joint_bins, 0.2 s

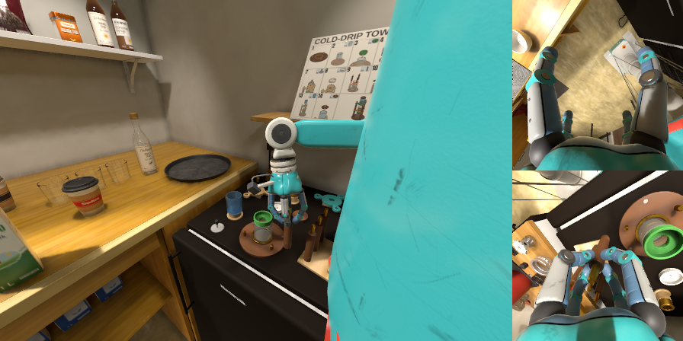R joints -7 60 -11 119 67 -98 102, 238 -412 149, -22 11 -97, 28 -94 -17, 17, tips 0 -15 123, 15 0 123, 0 15 123, -15 0 123. L joints 91 38 -66 86 -84 99 -23, 478 103 427, 0 0 -100, 0 -100 0, 126, tips 0 73 123, 73 0 123, 0 -73 123, -73 0 123. Torso joints 667. Base. Head -58 25. Camera 125 -78 444, 48 -77 -42, -85 -53 0

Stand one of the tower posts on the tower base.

147 122 121 107 127 125 129 5 128 128 128 128 128 128 128 128 128 128 128 128 128 128 128 128 128 128 128 255 128 128 128 128 128 128 128 128 128 128 128 128 128 128 128 128 128 128
